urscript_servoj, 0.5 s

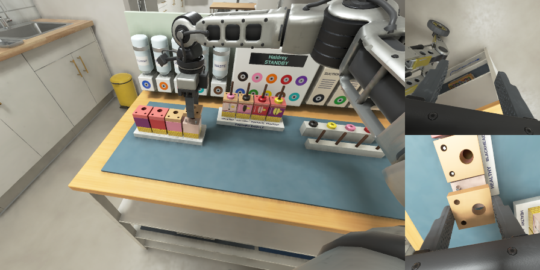R joints 101 28 -104 77 -78 84 -12, 527 -146 139, 0 0 -100, 86 -51 0, 51. L joints 90 112 -57 130 113 -115 -48, 200 420 254, 0 0 -100, 95 33 0, 64. Torso joints 420. Base. Head -20 45. Camera 116 -27 445, 67 -24 -71, -34 -94 0
servoj([1.7712, 0.4828, -1.8141, 1.3382, -1.3626, 1.4694, -0.2102]) # right
rq_move(136) # right
servoj([1.5682, 1.9469, -0.9864, 2.2637, 1.9721, -2.0055, -0.8309]) # left
rq_move(106) # left
set_torso([0.420])
set_base([0.000, 0.000, 0.0000])
set_head([-0.3492, 0.7838])

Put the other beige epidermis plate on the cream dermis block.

servoj([1.7460, 0.4661, -1.8180, 1.3247, -1.3745, 1.4477, -0.2126]) # right
rq_move(154) # right
set_head([-0.3471, 0.7838])
